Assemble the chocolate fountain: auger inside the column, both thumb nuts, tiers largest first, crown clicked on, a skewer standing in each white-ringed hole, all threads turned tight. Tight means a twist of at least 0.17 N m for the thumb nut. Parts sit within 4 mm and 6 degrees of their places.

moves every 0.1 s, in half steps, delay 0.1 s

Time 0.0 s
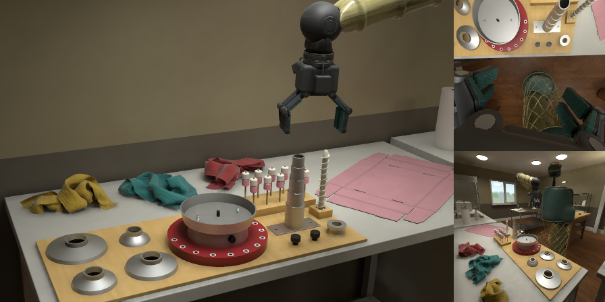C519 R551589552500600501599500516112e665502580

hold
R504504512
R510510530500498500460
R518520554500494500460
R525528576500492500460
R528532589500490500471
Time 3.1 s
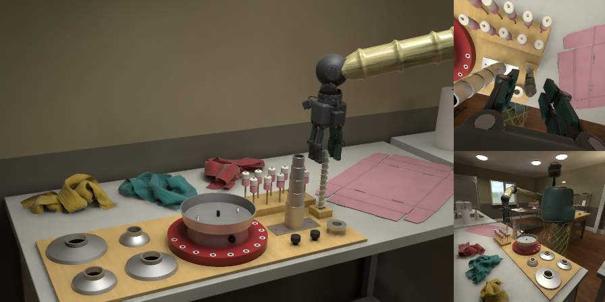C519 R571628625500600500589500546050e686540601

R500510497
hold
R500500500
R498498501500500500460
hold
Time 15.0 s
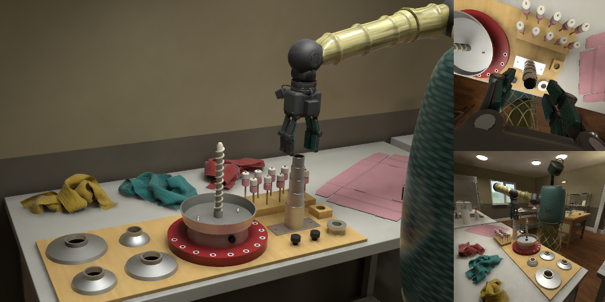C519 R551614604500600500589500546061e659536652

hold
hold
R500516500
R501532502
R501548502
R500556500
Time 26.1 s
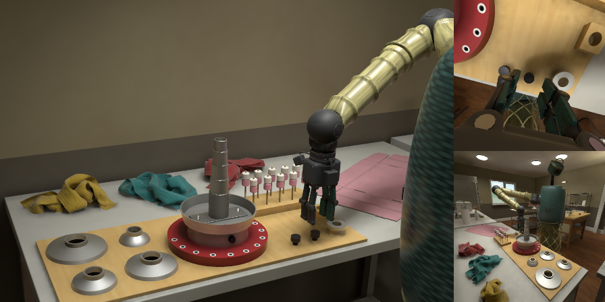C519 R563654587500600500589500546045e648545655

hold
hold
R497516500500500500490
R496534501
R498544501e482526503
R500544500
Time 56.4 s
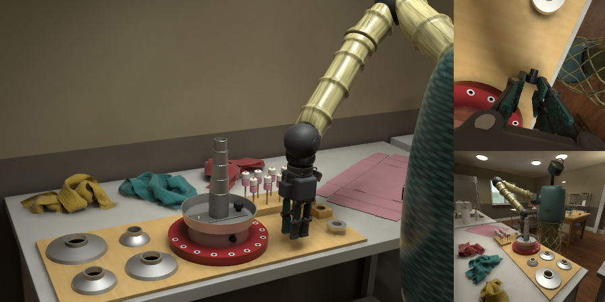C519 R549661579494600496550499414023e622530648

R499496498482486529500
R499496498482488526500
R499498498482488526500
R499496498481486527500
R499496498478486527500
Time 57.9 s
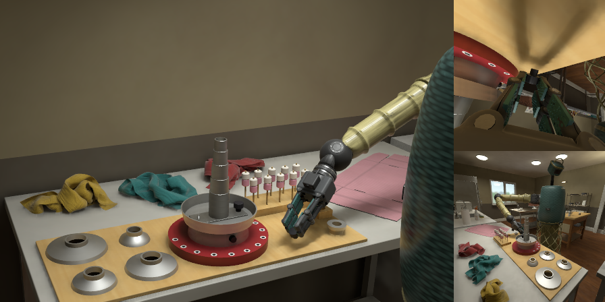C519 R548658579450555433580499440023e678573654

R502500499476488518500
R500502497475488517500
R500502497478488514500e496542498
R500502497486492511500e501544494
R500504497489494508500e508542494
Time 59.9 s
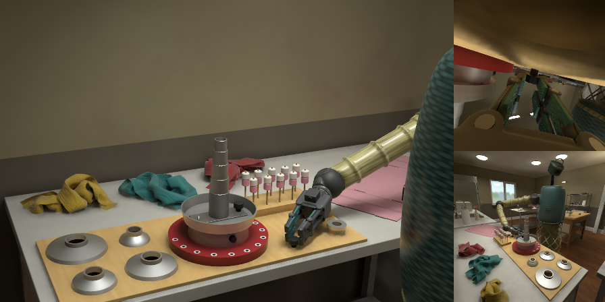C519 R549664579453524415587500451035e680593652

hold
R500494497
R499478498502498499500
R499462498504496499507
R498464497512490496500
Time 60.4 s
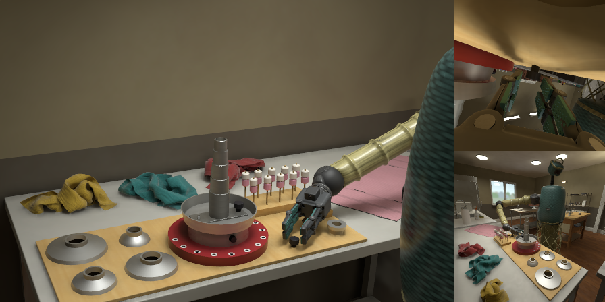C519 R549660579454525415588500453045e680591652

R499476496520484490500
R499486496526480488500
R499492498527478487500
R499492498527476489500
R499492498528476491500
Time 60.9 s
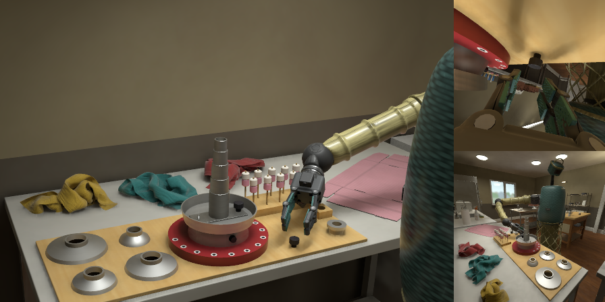C519 R549656578473548417595500470044e673584654

R500494497528478491500
R499494496530478493500
R500494497531478494500
R499494498529478495500
R499496498529478498500
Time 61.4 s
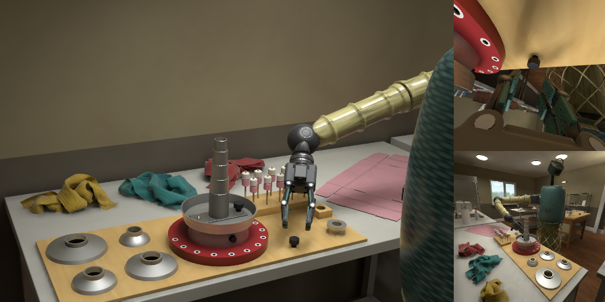C519 R549654578493571430599500490044e662578657

R500498497529476498500
R499496498530476500500
R497496500530478500500
R498496497531478501500
R500496497530478503500e461484502
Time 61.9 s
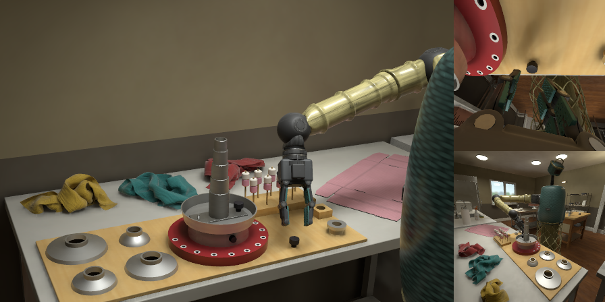C519 R549654578505588453599501511044e650571658

R499496498529478505500
R499498498529478505500
R499496498529478505500
R498494497529478508500
R498496497527480509500
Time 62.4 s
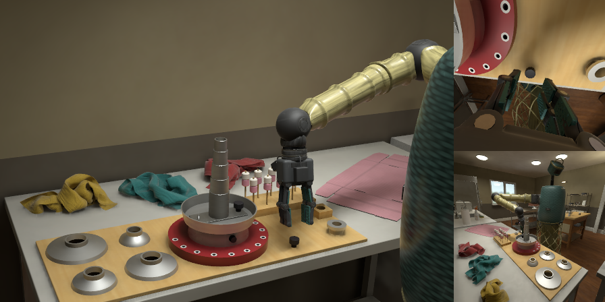C519 R549653578506598480595501532044e640566657

R499496498524480509500
R499496498522482509500
R497500500518486507500
R499506498511492504500
R499510498507496502500
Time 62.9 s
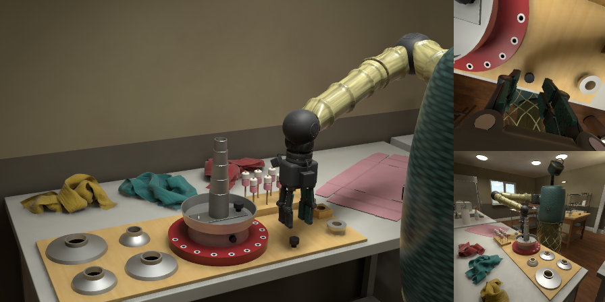C519 R548653577500600499589500545044e633563657

R500508497
hold
hold
hold
R502518499500500500490
R500536497e497526502
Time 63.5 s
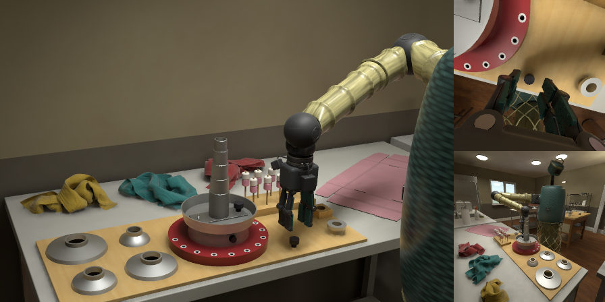C519 R548654577500600500589500546044e632564657

R500544497500502500500e494526502
R502544499e489520498
R500534500500500500500e496518501
R500524497
hold
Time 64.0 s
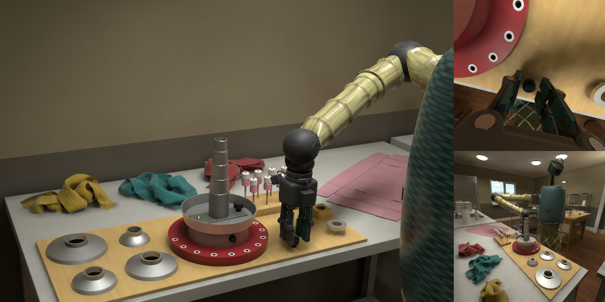C519 R548665577500600500589500545034e630569657

hold
R500500500
R500500500500500500483
hold
hold
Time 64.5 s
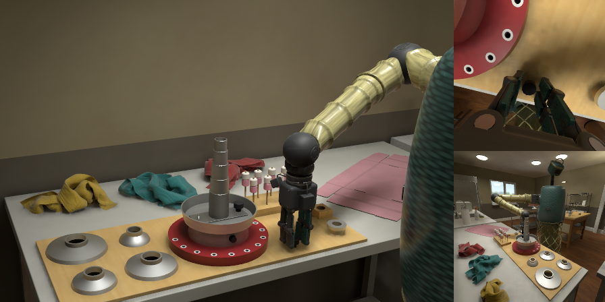C519 R548666577500600500589500545022e630570657

hold
R499488498
R496466498500500500495
R484440495
R466420491
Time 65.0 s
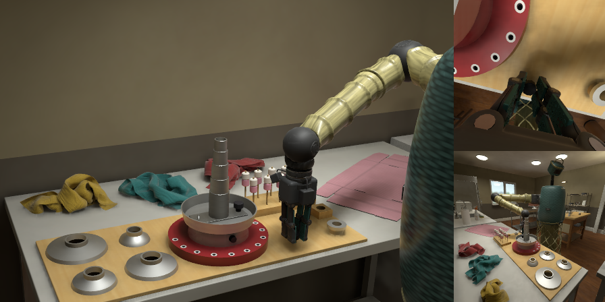C519 R547659577500600500589500545021e630566657

R449414483500500497500e454460490
R437416473
R427432460500500497500
R418454449502500496500
R411476442e385482465
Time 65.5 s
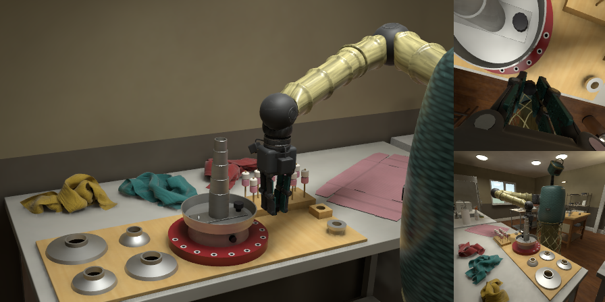C519 R530639568503600501589497545021e610554651

R405484442503500498500e383492459
R402490451502500496500
R398494465
R397496488502500499500
R399494519503500498500e444504470
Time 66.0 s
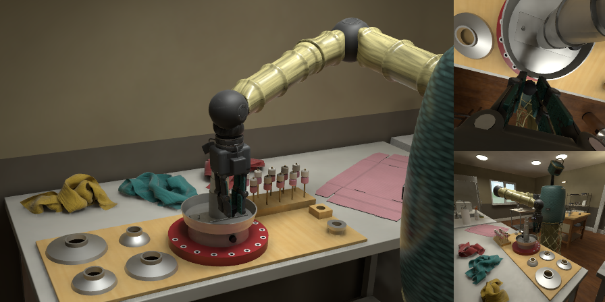C519 R502636556507600503589493545021e581552639

R408496548
R422498569502500499500
R447506573
R480520560
R504526542
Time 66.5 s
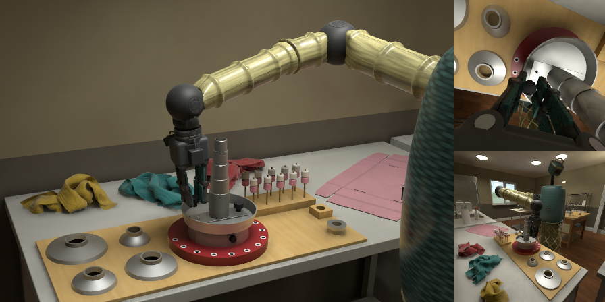C519 R485637571508600503589491545021e577554636

R514524525
R513518510
hold
R502500499
hold
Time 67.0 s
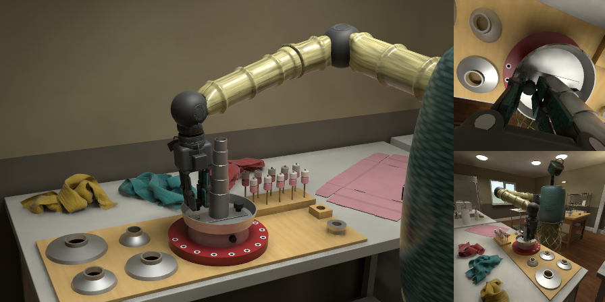C519 R486641575508600504589491545021e579556638

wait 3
R500500500
hold
hold
R504512499500498500500
R506524498
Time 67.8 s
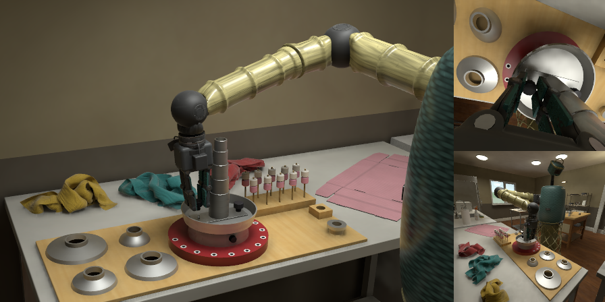C519 R487642575508600504588491546021e580556638

R503524498500498500500
R502518499
hold
hold
R500500500502500499500
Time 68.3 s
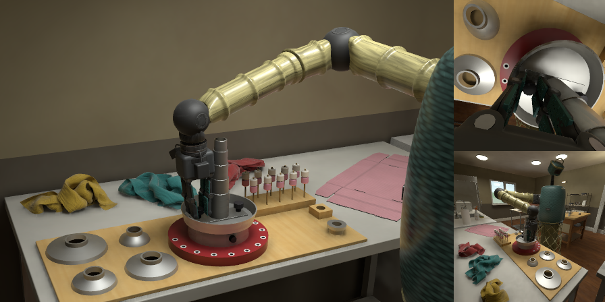C519 R488646574507600503588492547022e580558639

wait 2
R500504500
R500506500502502499500
R500506500502514499500e497512500
R498506501502526496500
R498506501502526496500
R497504500502522496510
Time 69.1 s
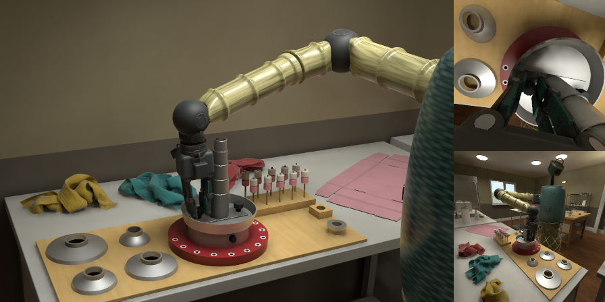C519 R487646575509600503593491535022e579559638

R497504500502514496506
hold
hold
R502494499
R500476497500492500500
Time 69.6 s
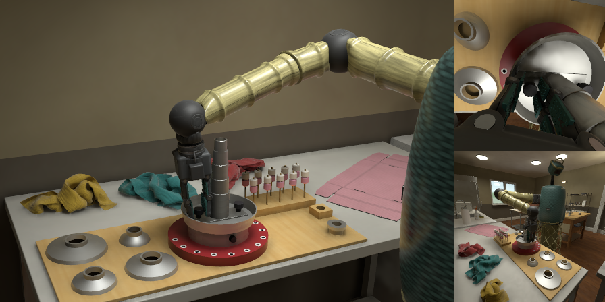C519 R487647575511599503596489528028e578559638

R494460499500484500512
R474468502502476496500
R456488506504470495536
R462508516502478496500
R482520529
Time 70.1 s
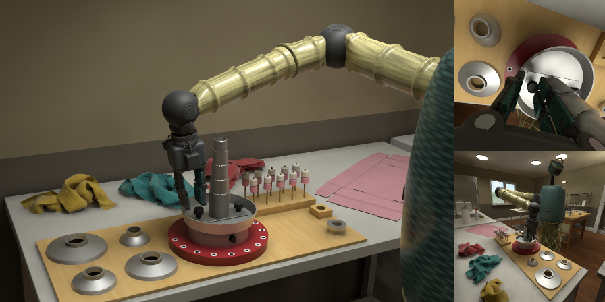C519 R481641575512599506588486545033e573556634

R498524524
R503524508
R500520493
R497514482
R509506466
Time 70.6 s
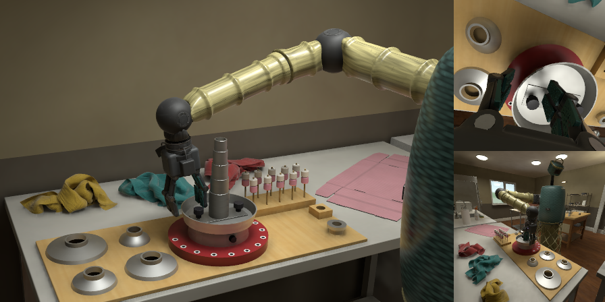C519 R480647578512599506587486547064e573559634

R526502448
R529500435e495500496
R527498439e495500496
R518490461e499496498
R507486490
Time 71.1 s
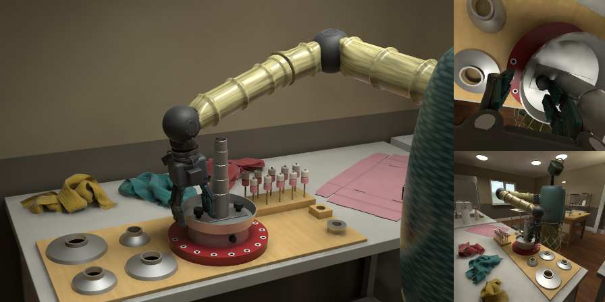C519 R487647566512599507587486547064e571558633

R491488527
R477492555
R470504566
R471512557
R479512529
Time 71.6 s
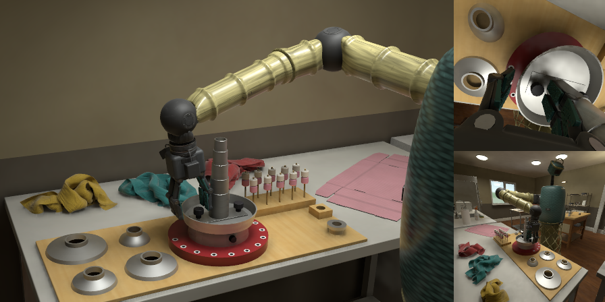C519 R482646576512599506587486546064e573559635

R493508498
R510504467
R524500446
R529500435e491504494
R527498439
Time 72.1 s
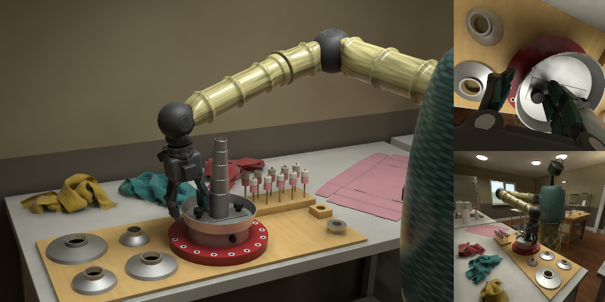C519 R484647571512599507587486547064e572559634

R518492461
R509486488
R492486526
R477492555
R470504566
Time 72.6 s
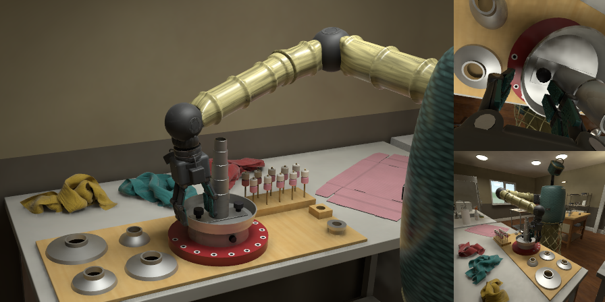C519 R485645569512599507587486547064e573558634

R471514557
R481514527
R492508496
R509502468
R523500447
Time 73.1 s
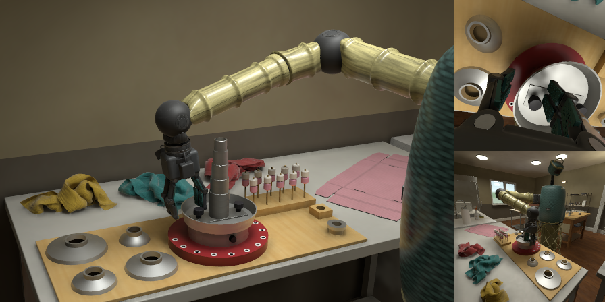C519 R480647577513599506587486546065e573559634

R529500435
R527498437e490504493
R520490460
R509484488
R492486526
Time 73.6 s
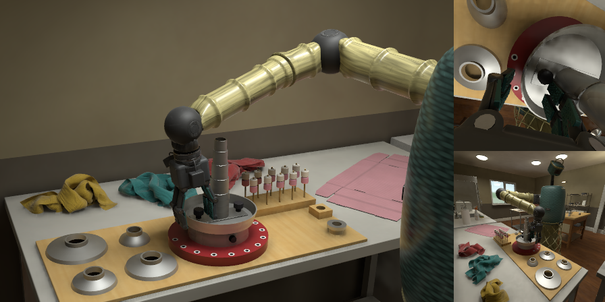C519 R487646565512599507587486547064e572558633

R477494553
R469504564
R471514557
R480514530
R493508498
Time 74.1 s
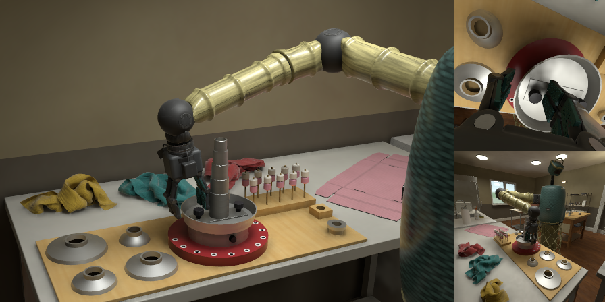C519 R480647579513599506587486546064e573560635

R509502468
R523500447
R529498435
R527496437
R520490460e495502496
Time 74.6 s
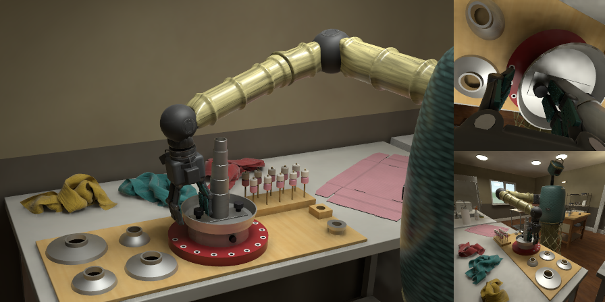C519 R485648568512599507587486547065e571558633

R509486483e500502500
R505490496e504496502
hold
hold
hold
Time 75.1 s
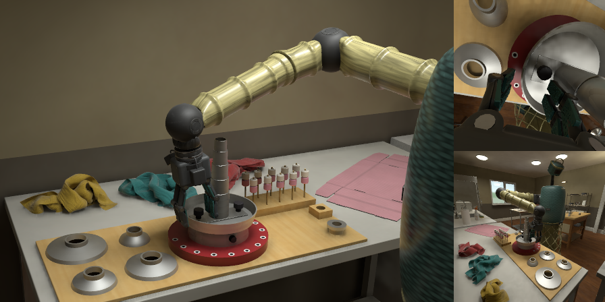C519 R487646565512599507587486546064e572558633

R486496528
R471496557
R468504567
R471514557
R479512529
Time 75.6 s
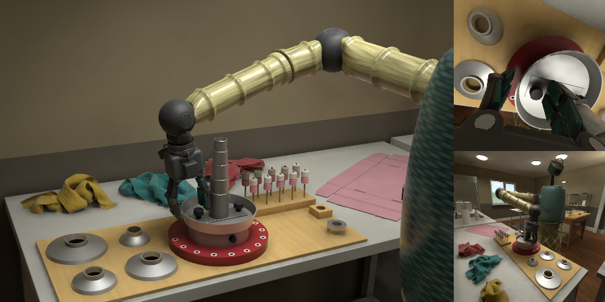C519 R481646578513599506587486546064e573559635

R492508496
R510502467
R523500445
R526500435e490500493
R527498437500502500500e490500493
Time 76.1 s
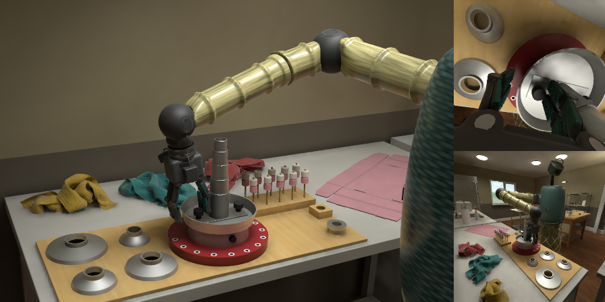C519 R484648570513599507587486547065e572559633

R520492457e495500496
R507484487
R489486526
R477492555
R471504565
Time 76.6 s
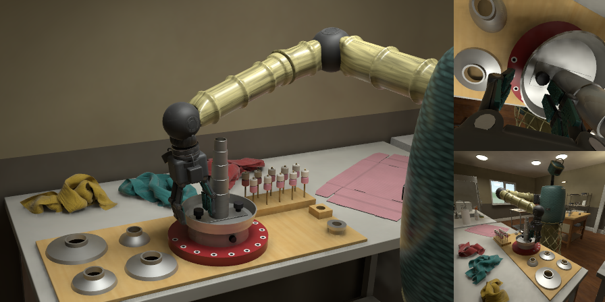C519 R484645571513599507588486546064e573558634

R471514557
R481514527
R493508498
R509502468
R522500446
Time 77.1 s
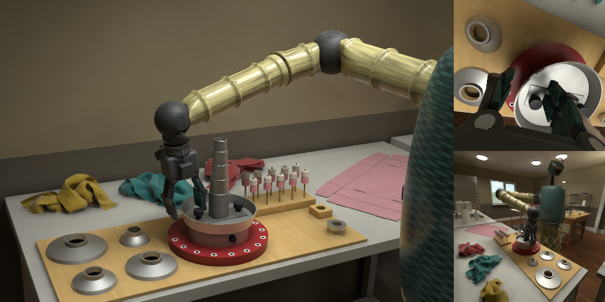C519 R481647576513599506587485546065e572560634

R527500434
R529498435
R520490457
R507484487e505500504
R489486526
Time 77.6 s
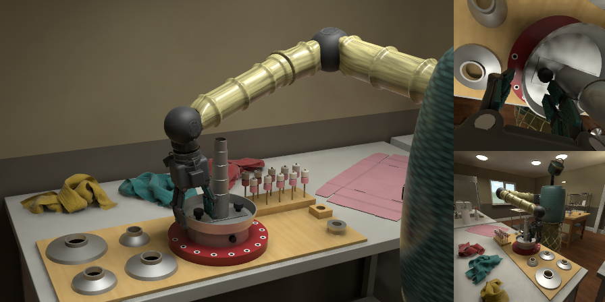C519 R487646565512599507588486546064e571558633

R477494555
R471504565
R472514556
R479514529
R490508497
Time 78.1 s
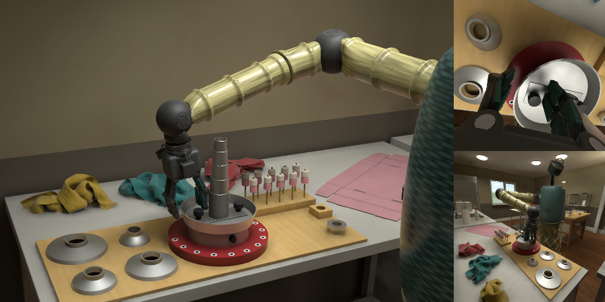C519 R480647579513599506588486546064e573560634

R510502467
R523500445
R527500434
R527498437
R520490457
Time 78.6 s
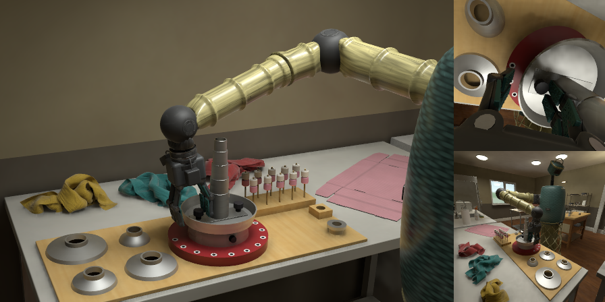C519 R486648567513599507588485546065e571559633

R508486484e505498504
R491486524e512504509
R477494555
R471504565
R472514556
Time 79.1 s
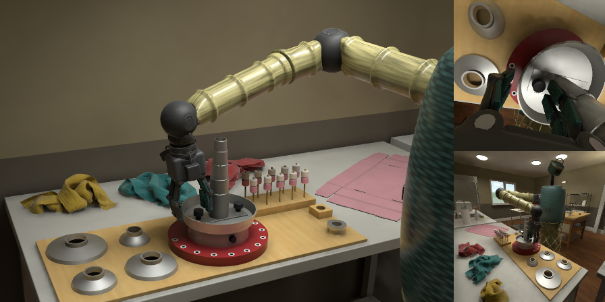C519 R482646575513599506588486546064e573559634

R479512529
R490508497
R509502468
R525500443
R531498431
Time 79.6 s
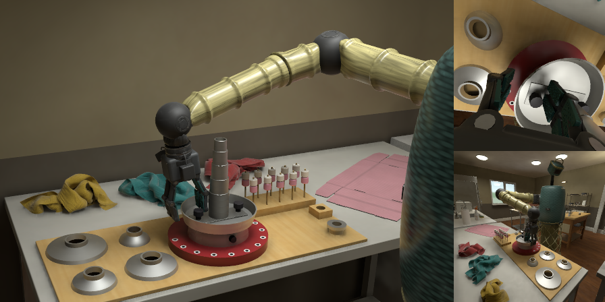C519 R482648574513599507587486546065e572560634

R527496434
R520492457
R511486482
R497474500
R490468513499498498471e504494502
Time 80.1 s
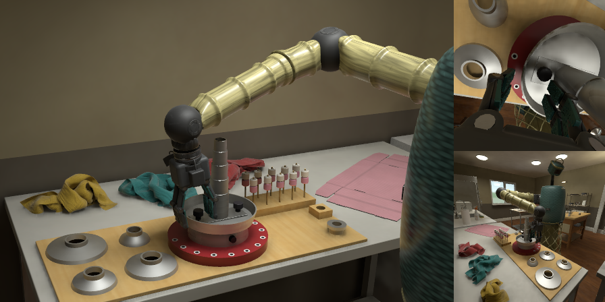C519 R486645565513599507588486546064e571557633

R491478534500484500500
R499494548498472501469
R510502540498478501500
R516508521500490500500
R511518504
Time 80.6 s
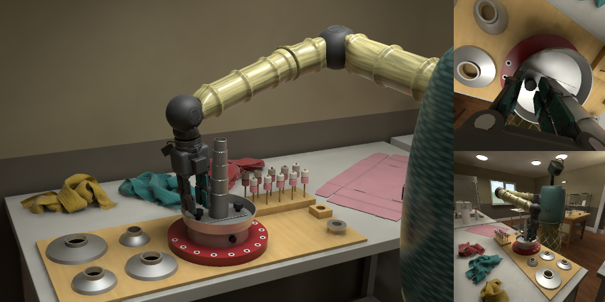C519 R487643574511599508579486559029e577557636

R502524499
R500522500
R501514502
hold
hold
